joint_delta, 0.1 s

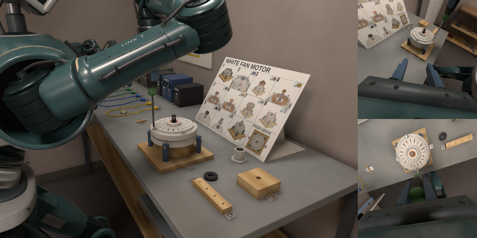R joints 114 19 -81 105 -64 99 -84, 344 -15 271, 1 0 -100, -10 -99 0, 29. L joints 93 104 -90 137 -50 48 -48, 325 230 193, 33 -77 -55, -92 -40 1, 48. Torso joints 322. Base. Camera 50 -731 436, 44 82 -36, 88 -47 0

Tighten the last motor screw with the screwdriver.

R478493520499487517210473 L500501499500500499499500 T501 B500500500
